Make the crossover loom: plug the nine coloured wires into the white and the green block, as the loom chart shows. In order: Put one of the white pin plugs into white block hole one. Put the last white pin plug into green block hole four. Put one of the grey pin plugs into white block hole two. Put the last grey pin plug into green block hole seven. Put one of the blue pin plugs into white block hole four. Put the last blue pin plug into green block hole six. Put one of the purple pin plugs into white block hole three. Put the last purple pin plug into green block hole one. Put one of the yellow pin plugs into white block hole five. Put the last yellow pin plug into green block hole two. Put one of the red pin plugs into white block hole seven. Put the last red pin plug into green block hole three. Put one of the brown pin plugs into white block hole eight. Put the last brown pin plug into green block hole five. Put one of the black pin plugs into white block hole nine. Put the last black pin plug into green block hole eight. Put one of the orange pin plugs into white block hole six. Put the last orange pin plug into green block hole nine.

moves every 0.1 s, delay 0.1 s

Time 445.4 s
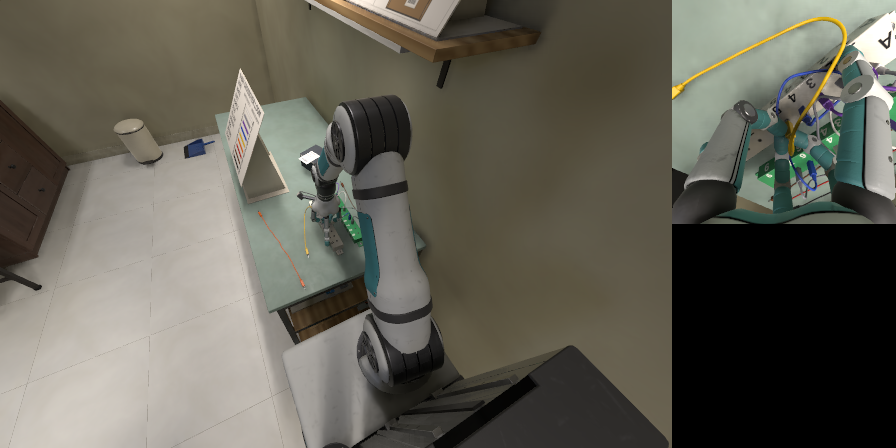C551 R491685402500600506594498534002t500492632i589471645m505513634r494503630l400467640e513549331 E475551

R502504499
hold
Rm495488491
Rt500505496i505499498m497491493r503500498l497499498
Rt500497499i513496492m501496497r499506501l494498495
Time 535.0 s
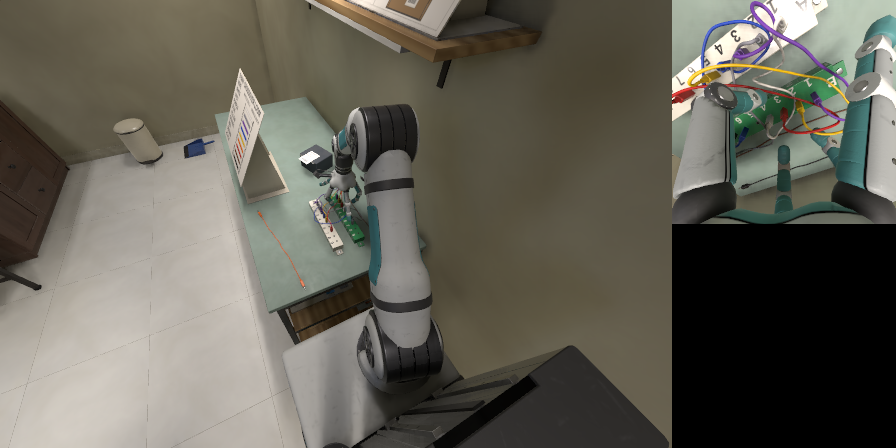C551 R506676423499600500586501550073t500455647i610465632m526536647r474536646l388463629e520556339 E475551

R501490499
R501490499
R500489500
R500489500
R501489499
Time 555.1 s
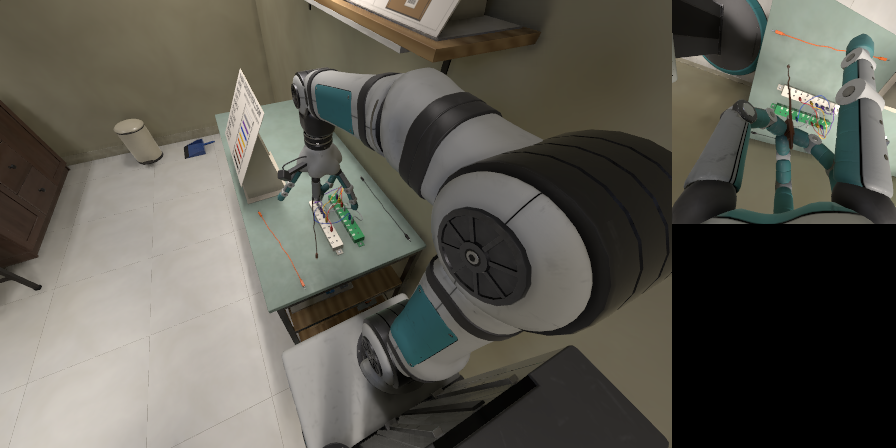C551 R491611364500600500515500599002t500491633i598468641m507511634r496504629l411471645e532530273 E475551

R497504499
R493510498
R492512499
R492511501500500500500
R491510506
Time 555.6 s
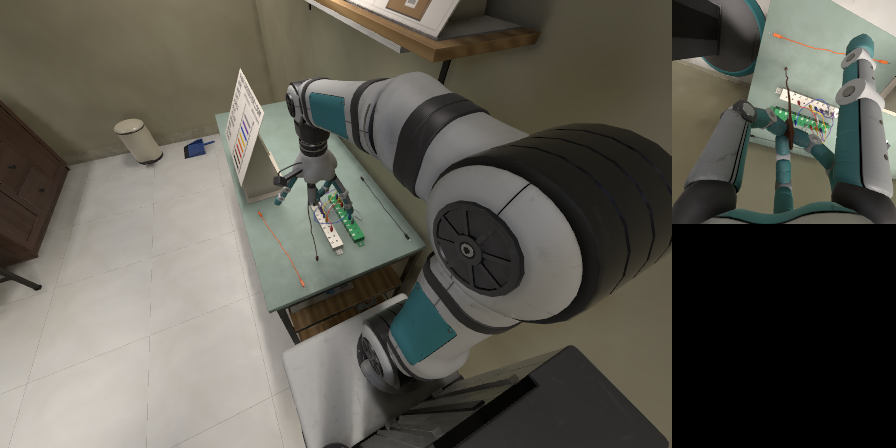C551 R487616364500600500515500599003t500491633i598468641m507511634r496504629l411471645e531529275 E475551

R491510513500501500500
R492509518
R493508520500501500500
R493506523
R493506524500502501500
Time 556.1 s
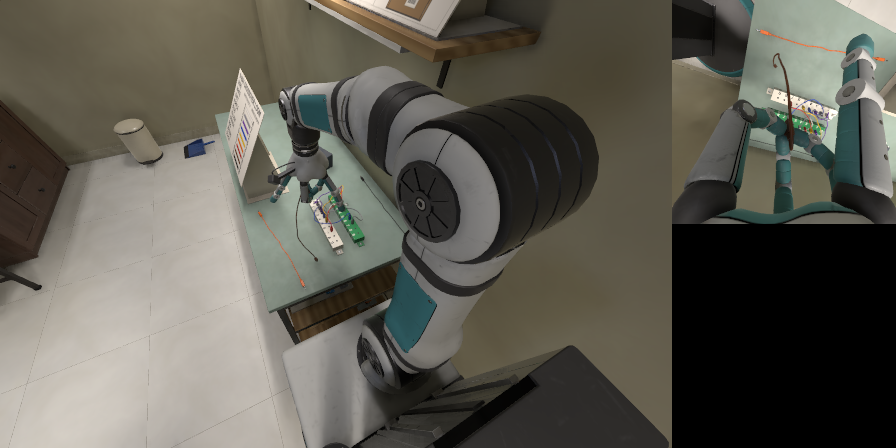C551 R482621374501600500517500599003t500491633i598468641m507511634r496504629l411471645e526530286 E475551

R495505520
R496504516501502500500
R495504519501503500500
R494507525500504500500
R494510529500505500500
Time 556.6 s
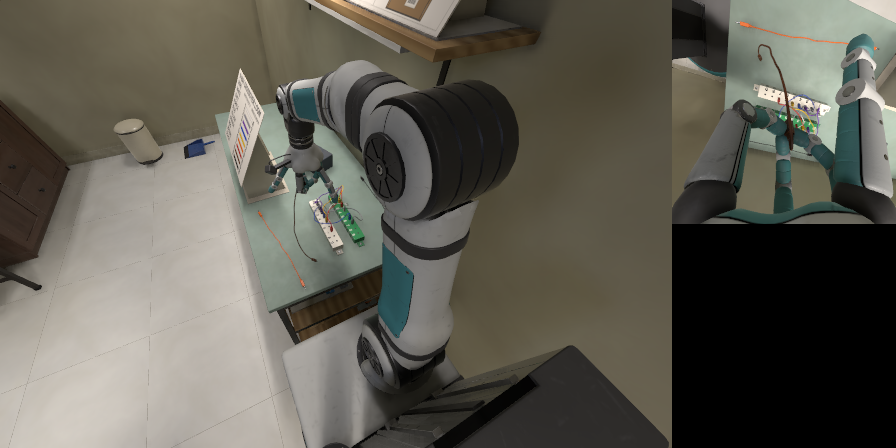C551 R478624386500600499522500597003t500491633i598468641m507511634r496504629l411471645e520532298 E475551

R494512530501507500500
R497515528501510501500
R502519523501513501500m496492494
R512523509501519501500t500507495m495491494r503498498
R522526495500524501500t500508494m495490493r503497497
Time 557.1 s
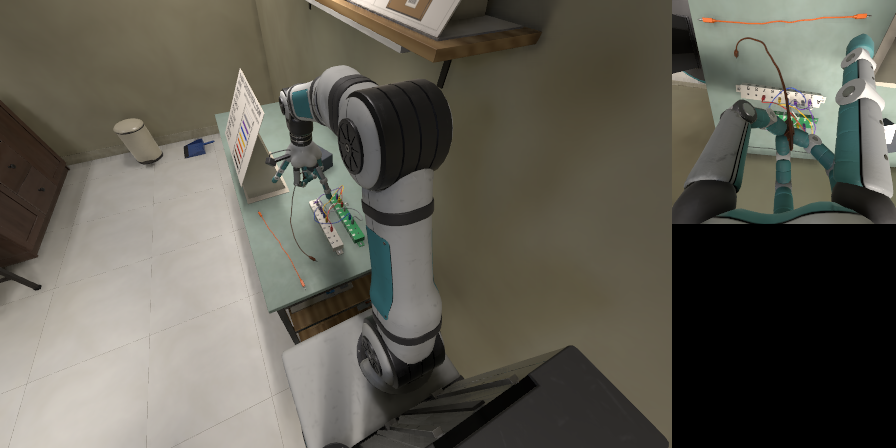C551 R479634398500600500545500589002t500491633i598468641m507511634r496504629l411471645e516537310 E475551

R528526485500526501500t500509493m494490492r504497496
R530526481501526501500
R529526479501525501500
R528526480501524501500
R525528483500520501500
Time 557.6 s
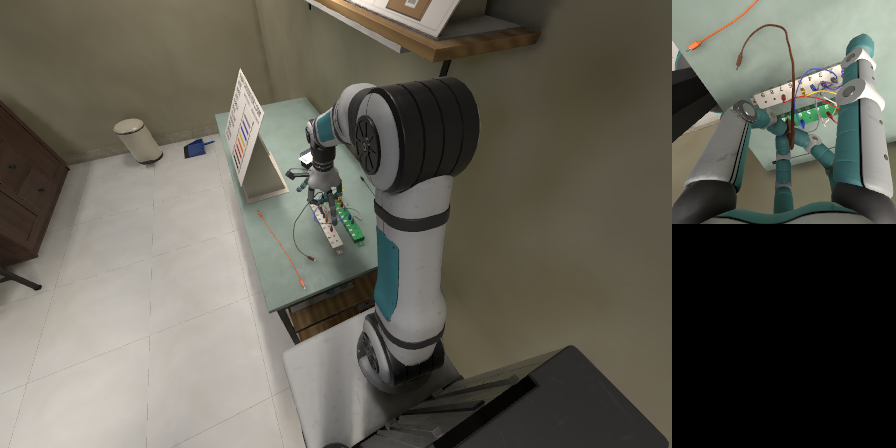C551 R494650389498600501582501557002t500491633i598468641m507511634r496504629l411471645e521534305 E475551

R520530486500516501500
R513531491500511500500t500507494m495491493r503498497
R508531494500506500500t500508493m494490492r504497496
R504531497501503500500t500506495m496492494r502499498
R502530499
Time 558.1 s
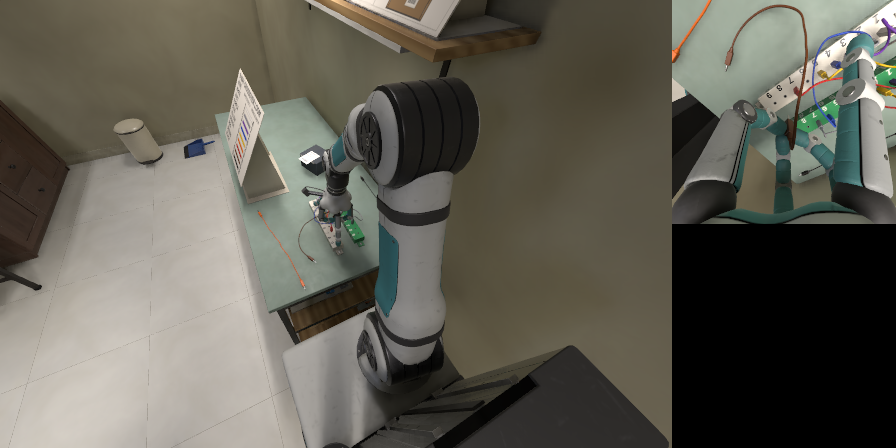C551 R500667385497600502591502541002t500491633i598468641m507511634r496504629l411471645e521537311 E475551

R501526499
R501520499
R501510499
Rm495491493
hold
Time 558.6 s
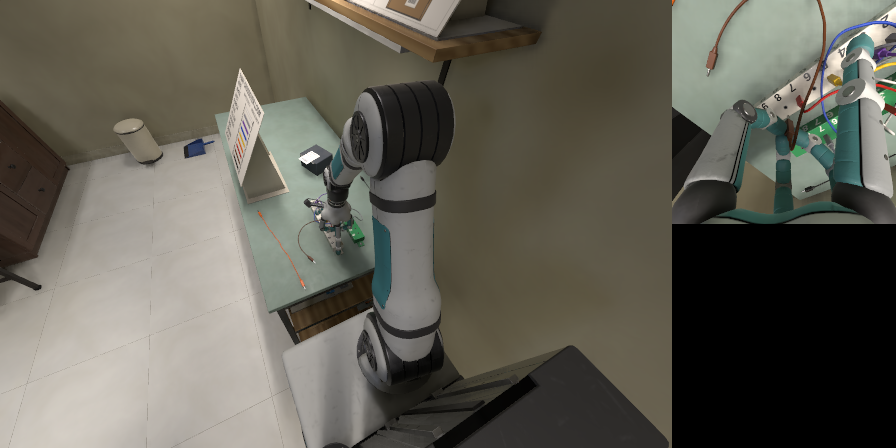C551 R500677385497600502591502541002t500491633i598468641m507511634r496504629l411471645e520539316 E475551

hold
hold
hold
hold
R500499499
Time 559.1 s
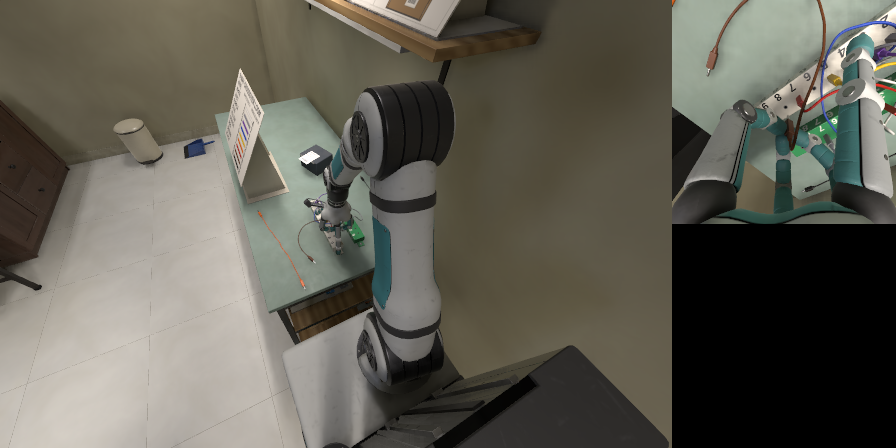C551 R500676385497600502591502541002t500491633i598468641m507511634r496504629l411471645e520539316 E475551

hold
hold
hold
R497505500499498497500
R493510499499497494500
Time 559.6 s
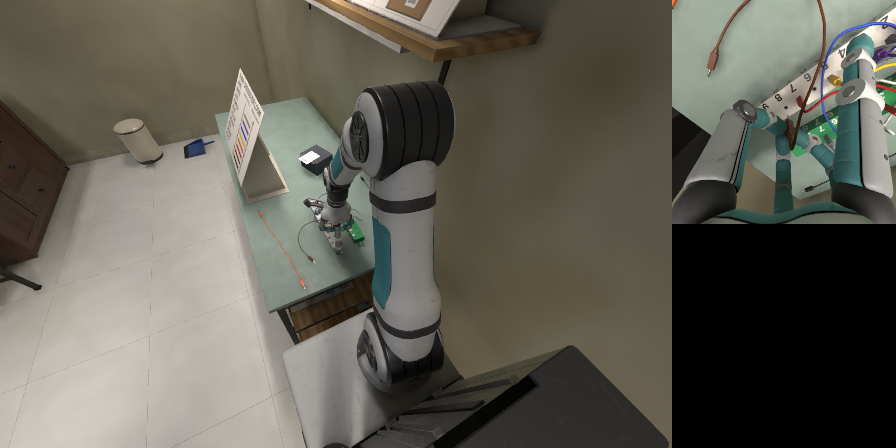C551 R499677385499600502591500542002t500491633i598468641m507511634r496504629l411471645e518540318 E475551

R495510499499498495500
R500507499
R503504499500499500500
R503503499
R503503499
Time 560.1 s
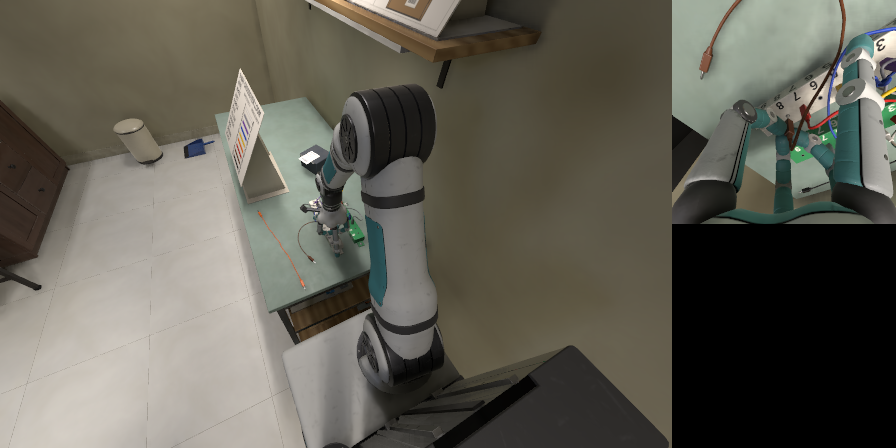C551 R498681385504600501589497545002t500491633i598468641m507511634r496504629l411471645e516542320 E475551

R503503499
R502503499
R501503500
R501504500
R500506499t500507494m495490493r503498498
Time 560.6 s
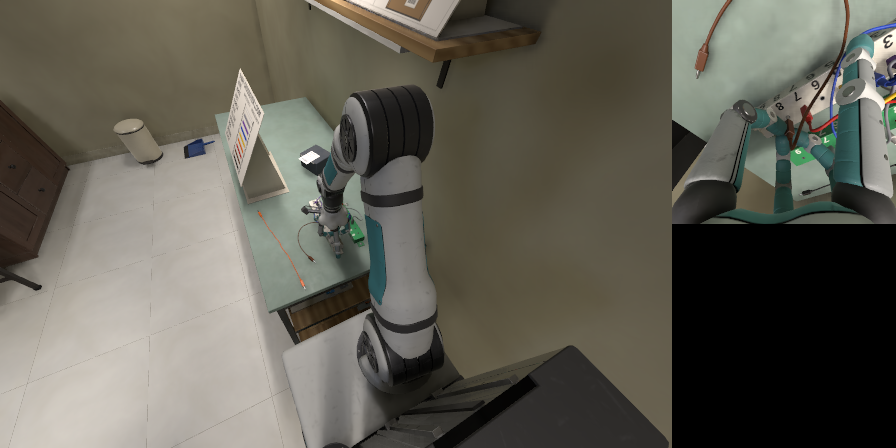C551 R499684385504600501590497544002t500491633i598468641m507511634r496504629l411471645e516543322 E475551

R500504499t500508494m495489492
Rt500508493r504497497
Rm495489491
Rt500508494
hold
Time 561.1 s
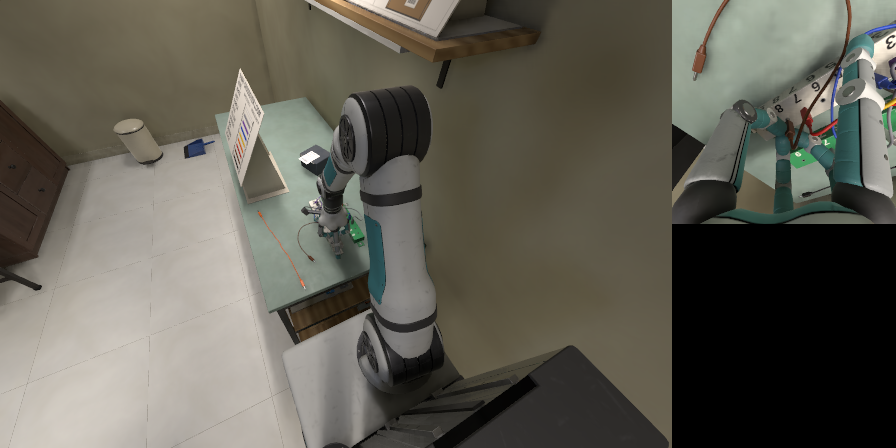C551 R499684385503600501590496544002t500491632i598468641m507512634r496504629l411471645e516543322 E475551

hold
hold
hold
hold
hold
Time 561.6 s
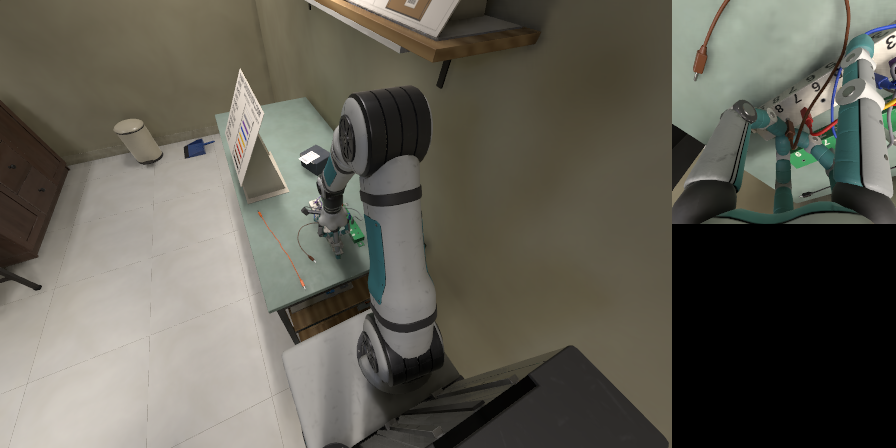C551 R499684385503600501590496544002t500491632i598468641m507512634r496504629l411471645e516543322 E475551

hold
hold
hold
hold
hold
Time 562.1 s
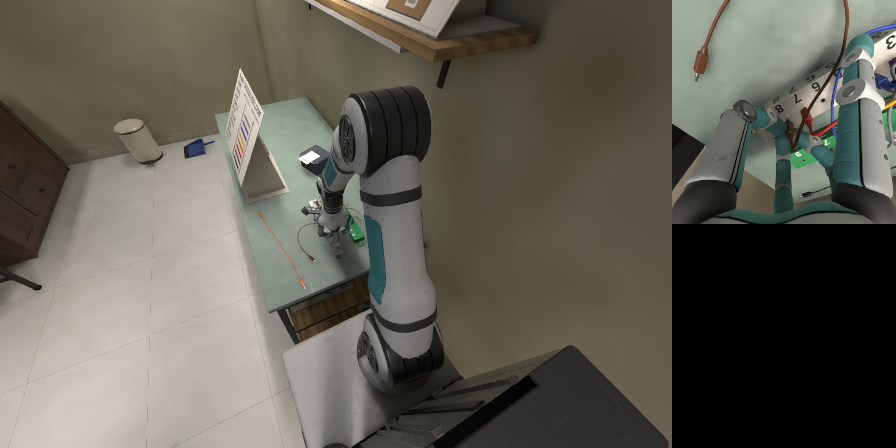C551 R499684385503600501590496544002t500491632i598468641m507512634r496504629l411471645e516543322 E475551

hold
hold
R501503499
R501505499
hold
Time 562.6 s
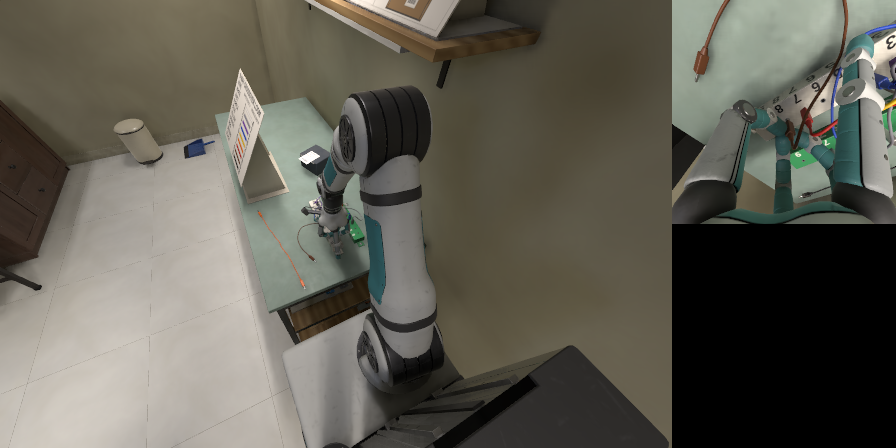C551 R499685385503600501590496544002t500491632i598468641m507512633r496504629l411471645e516543323 E475551

hold
hold
Rt500504497m497493495r502499498
Rt500501500i501500500m500499500r501500500
Rt500499500m500501500r500501500
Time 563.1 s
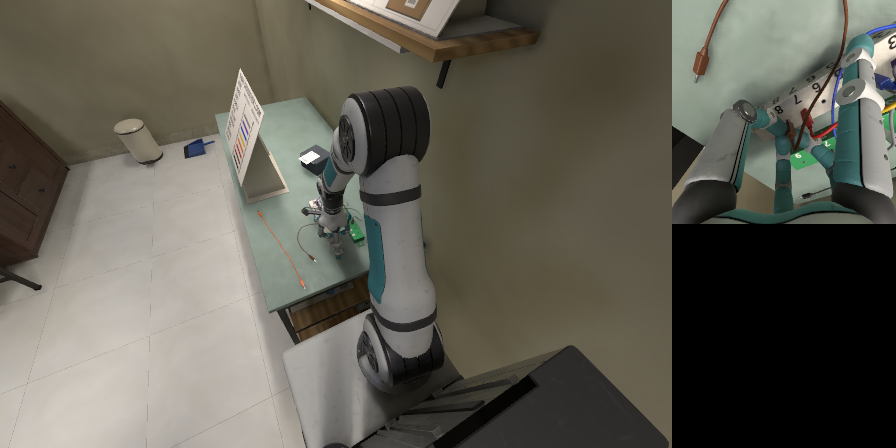C551 R499685385503600501590497544002t500491632i599468641m507512633r496504629l411471645e516543323 E475551

Rr499501500
Rt500498500m501501500r499501500
Ri499500501r499501500
Rt500495500m503504500r497504501
Rt500494500i506498495m503503499r496507502l489497494
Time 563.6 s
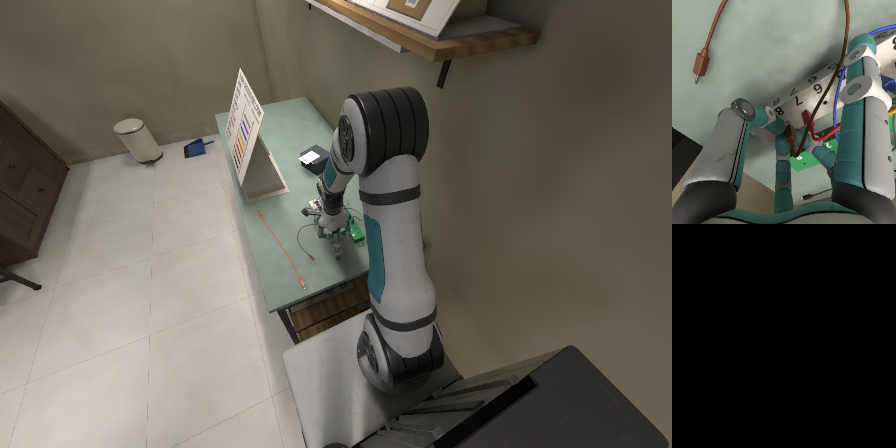C551 R499686384503600501590497544008t500488632i599468641m508514634r494506629l411471645e516544323 E475551

Ri507498495m502501499r496507502l484495491
Ri511496491m500499499r497505502l484495490
R501496500i510497492m500498500l488496491
R500489501500500501500i507498494r499502501l492497493
R500484502500500502500i504499496l494498495
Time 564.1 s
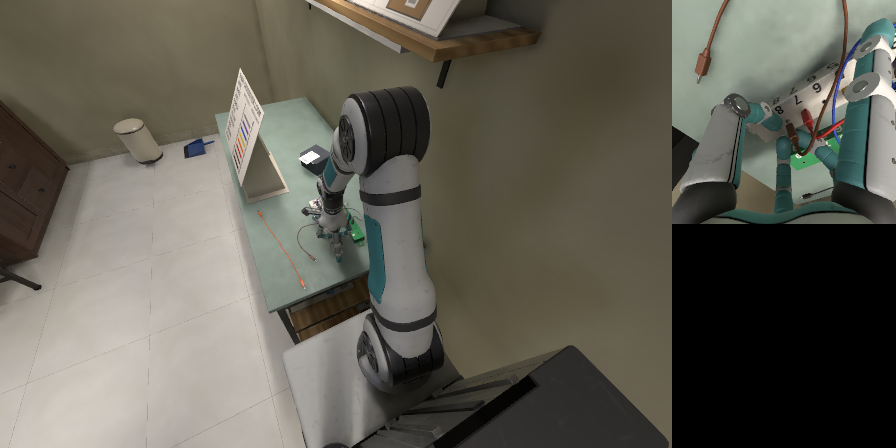C551 R499683385503600501590497544017t500483632i610464632m510514633r490513632l391464632e516543322 E475551

R501484503499500503500i503499497r500501501
R501488503i503499497
hold
R500498499
Rt500501500i502499498m499499500r501499500
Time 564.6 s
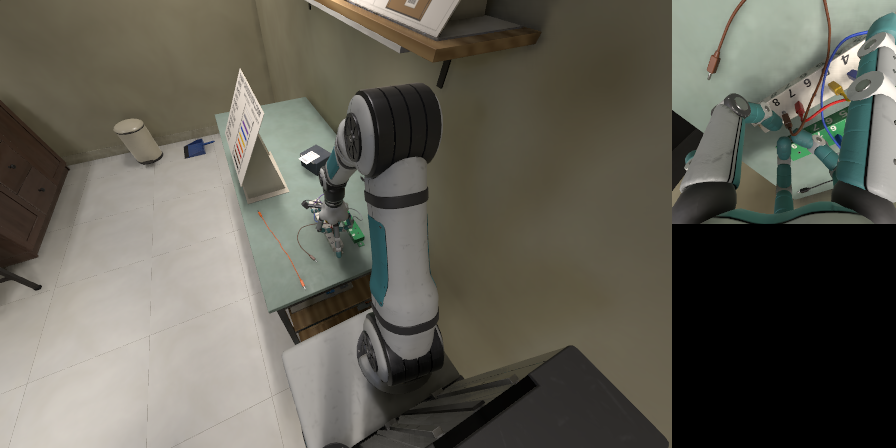C551 R499679386500600500590500544018t500483632i611464631m510514633r490514633l387463629e518541320 E475551

Rt500505500m497496500r503496500
Rm497496500r503496500
Rt500505500m497496500r503496500
Rt500505500i501500499m497496500r503496500
Rt500505500m497495499r503496499
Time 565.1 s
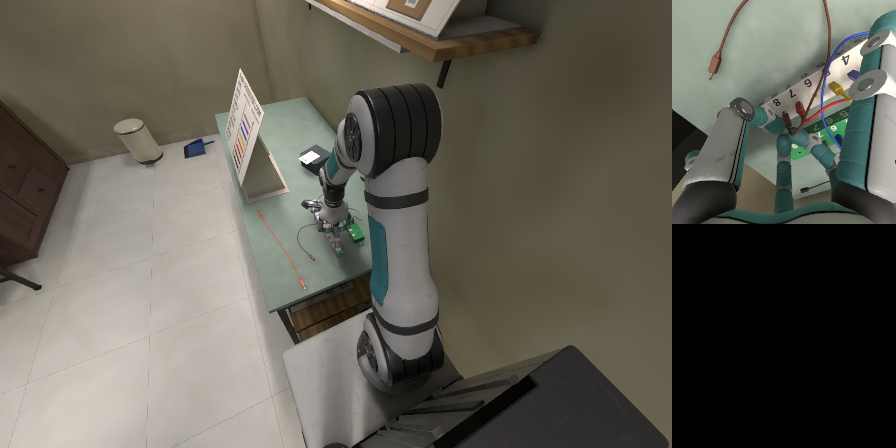C551 R499679386500600500590500544006t500490633i612463630m507509633r493509633l387463629e518541319 E475551

Rt500505500m496495500r504495500
Rt500500499m498499499r504495501
Rt500500499r505495501
Rr505494499
Rt500501499m497498498r503499498
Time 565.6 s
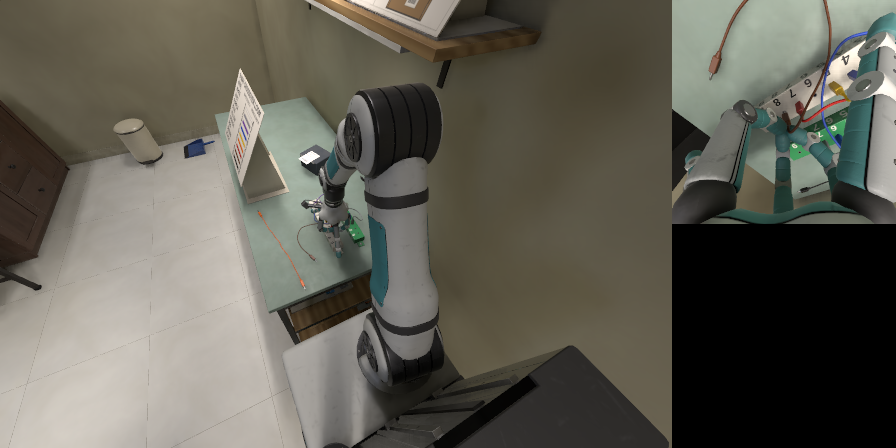C551 R499679386500600500590500544001t500491633i611464631m507508634r496503636l387463629e518541319 E475551

Rt500503498i500500499m496497497r503499496l502501501
Ri498501501r503499496l503501503
Ri498501502l504502504
Ri499500500l506502505
Ri501500499l503501503
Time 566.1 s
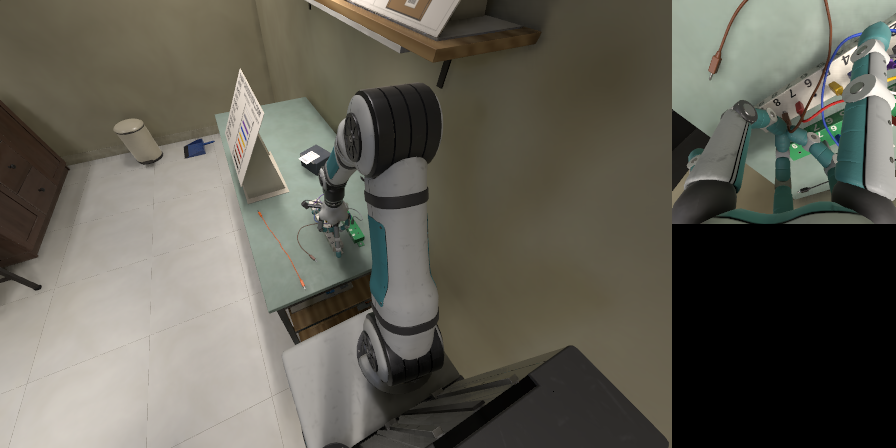C551 R499679386500600500590500544001t500491633i607466635m507508634r495504635l392465634e518541319 E475551

hold
R501500500t500504497i496501503m495496496r504497497l501500501
R501502500t500509492m492491491r507493492l501500501
R501505499t500515487i495501504m488487486r511488486
R501507499t500518483i494502504m486484482r512486482l503501502
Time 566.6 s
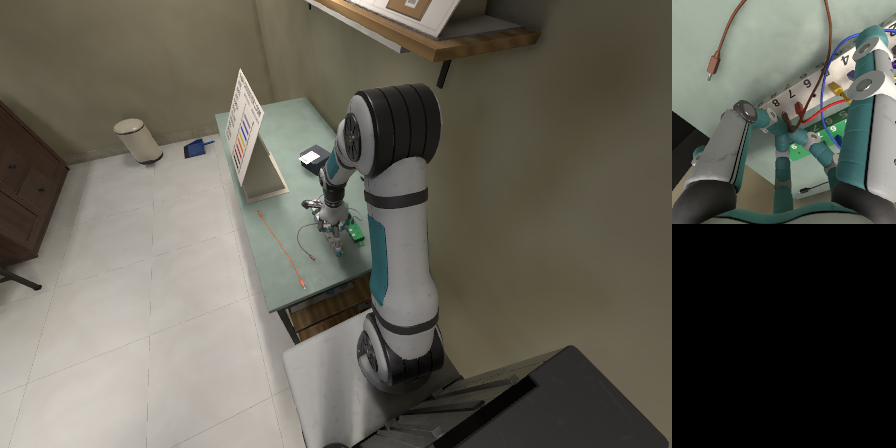C551 R499680386500600500590500544000t500492632i603466637m507505633r496502633l394465635e518542320 E475551

R501507499i494502504l504501503
R501509498l504501503
R502511498i495502503m488488485r512487485l505502504
Ri495502503
R503510497l502501501
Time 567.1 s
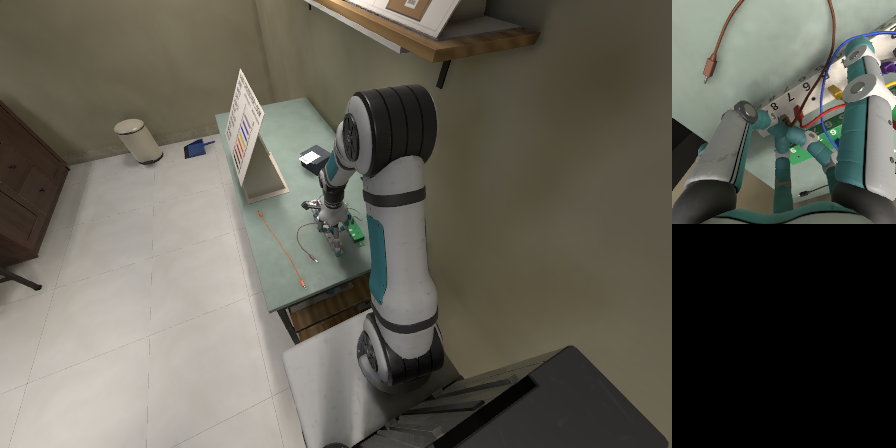C551 R498681387500600501590500544000t500493630i595469642m507503631r496503631l400468640e517542322 E475551

Ri497501502
Ri497501501
Ri498500501
Ri499500500
Rt500516486i498500500m488489487r512487487l498499498
R503507496t500508494i503499498m493496496r506494496
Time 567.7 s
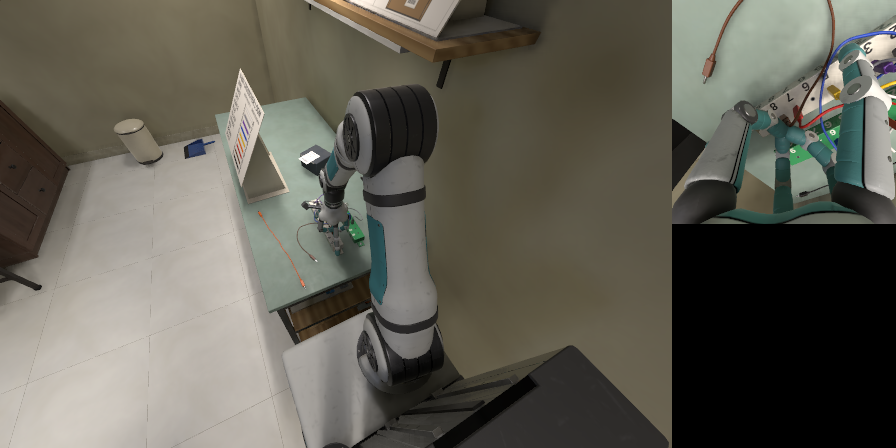C551 R498681387500600501590500544000t500493630i590470645m507503631r496503631l406469644e517542322 E475551

R503504496t500486510i513496492m507514510r492514510l490497493
R502502496t500469515i518495489m519530515r484525514l484495488
R502500497t500464516i516495489m517528513r480531513
R501497499t500472508i511497491m513521506r484523506
R501494500t500489502i506498495m506510502r491513502
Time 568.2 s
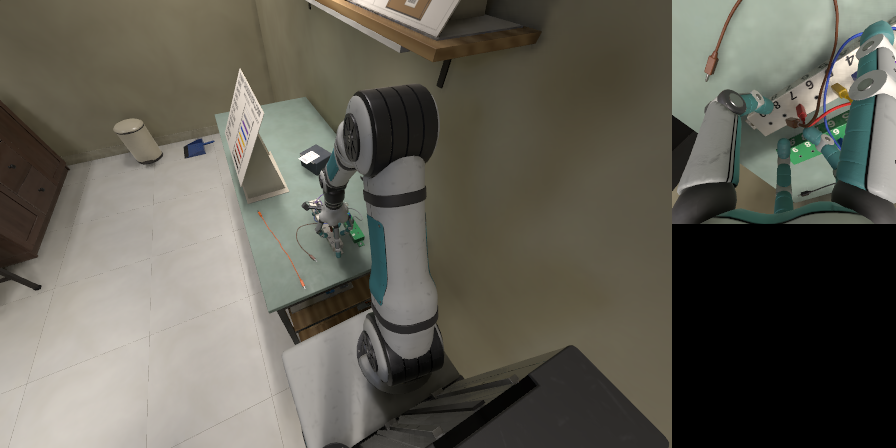C551 R499680386500600500590500544063t500458646i610465632m523531646r477531646l396466637e518542320 E475551

R501495500t500498500
R501496500
R501496499t500499500
R501496499
R500496499
